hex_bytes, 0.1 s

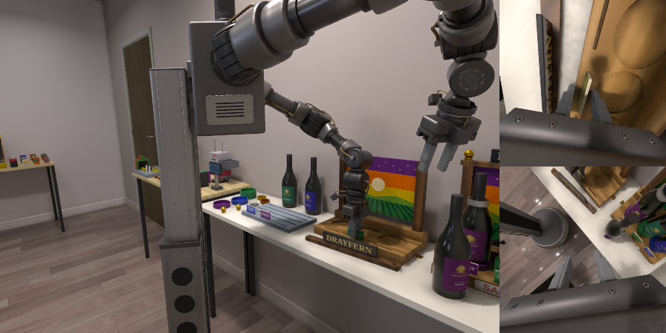R 421 151 693, -7 94 33, 98 0 20, 40. L 386 486 1090, 3 100 3, 77 -4 63, 30. Base. Camera 542, -1 19 98, 100 4 0

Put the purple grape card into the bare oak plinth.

800800800800800800A20800800800800800800B9C800800800
